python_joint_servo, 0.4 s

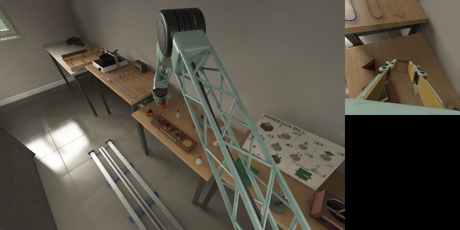R joints -34 61 85 -71 11 -110, 946 538 116, 52 13 -85, 48 -87 16, 45. Torso joints 159. Base. Head 14 45. Camera 59 230 889, 69 18 -70, 25 -97 0
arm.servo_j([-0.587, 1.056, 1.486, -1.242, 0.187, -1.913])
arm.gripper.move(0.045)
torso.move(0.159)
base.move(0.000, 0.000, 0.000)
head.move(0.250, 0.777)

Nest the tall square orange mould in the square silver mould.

arm.servo_j([-0.549, 0.991, 1.641, -1.402, -0.038, -1.991])
arm.gripper.move(0.038)
